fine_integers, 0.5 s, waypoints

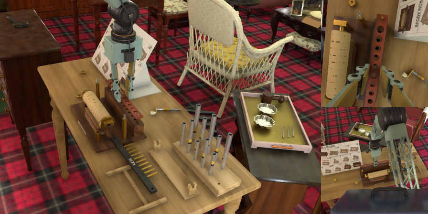R 786 38 900, 0 0 -100, 100 -1 0, 29. Camera 295 -1013 1648, 44 69 -57, 86 -50 7
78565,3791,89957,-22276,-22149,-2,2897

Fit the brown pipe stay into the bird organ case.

78567,3780,89957,-22282,-22161,-57,4222
